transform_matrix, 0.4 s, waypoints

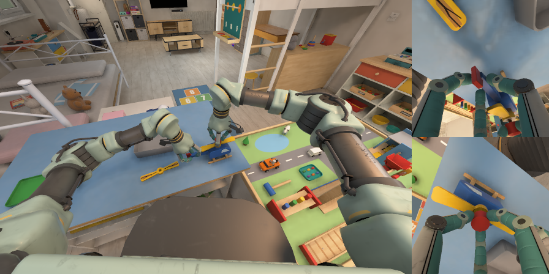R 522 -39 119, 0 0 -100, -39 92 1, 23, tips 0 -20 146, 18 10 146, -16 10 146. L 470 77 68, 13 -32 -94, 93 37 0, 24, tips 0 19 147, 17 -11 146, -18 -10 147. Base. Camera 106 3 595, 67 2 -74, 3 -100 0
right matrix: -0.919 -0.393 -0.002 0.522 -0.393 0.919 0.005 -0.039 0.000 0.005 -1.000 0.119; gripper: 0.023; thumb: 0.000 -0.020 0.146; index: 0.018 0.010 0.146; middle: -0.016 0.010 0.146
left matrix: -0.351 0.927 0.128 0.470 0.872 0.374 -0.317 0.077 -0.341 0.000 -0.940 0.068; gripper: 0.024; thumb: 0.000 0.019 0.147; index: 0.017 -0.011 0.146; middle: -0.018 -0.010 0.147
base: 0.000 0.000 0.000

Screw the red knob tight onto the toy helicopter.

right matrix: -0.896 0.443 0.000 0.522 0.443 0.896 0.004 -0.039 0.001 0.003 -1.000 0.119; gripper: 0.009; thumb: -0.001 -0.010 0.142; index: 0.006 0.006 0.141; middle: -0.004 0.000 0.139
left matrix: -0.351 0.928 0.127 0.470 0.872 0.374 -0.317 0.077 -0.342 0.000 -0.940 0.068; thumb: 0.000 0.019 0.146; index: 0.018 -0.011 0.146
